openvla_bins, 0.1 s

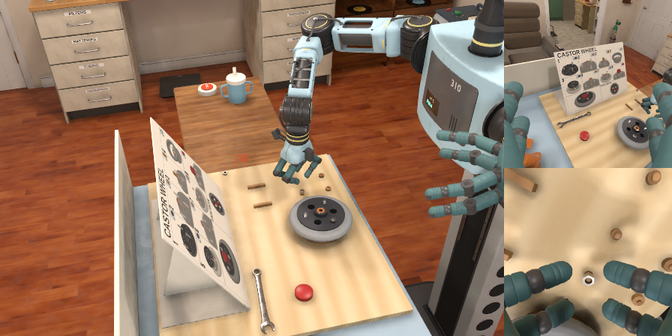R 122 32 1388, 5 79 61, 75 -43 50, 22, tips 19 -19 109, 19 19 109, -19 19 109, -19 -19 109. L 289 6 776, -87 1 49, 36 -67 65, 112, tips 19 66 131, 19 -66 131, -19 -66 131, -19 66 131. Base. Camera 942, -4 -79 -62

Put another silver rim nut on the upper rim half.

128 128 128 128 128 128 51 128 128 128 128 128 128 128 128 128 128 128 128 128 128 128 128 128 128 255 128 128 128 128 128 128 128 128 128 128 128 128 128 128 128
